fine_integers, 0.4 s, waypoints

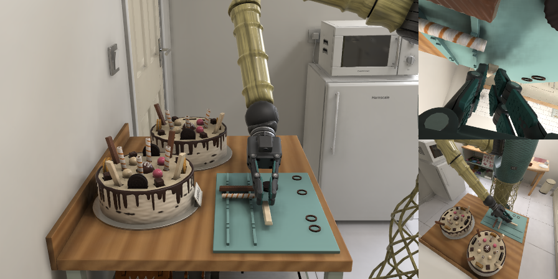R 644 2 54, 29 81 -50, -95 32 -2, 15. Base. Camera 1002 799 512, -26 -90 -35, -96 28 -2
64357,199,5373,-12804,17669,7067,1518,0,0,0

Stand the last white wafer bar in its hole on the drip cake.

65449,-2249,12345,-16398,15482,4315,1149,1,2,1
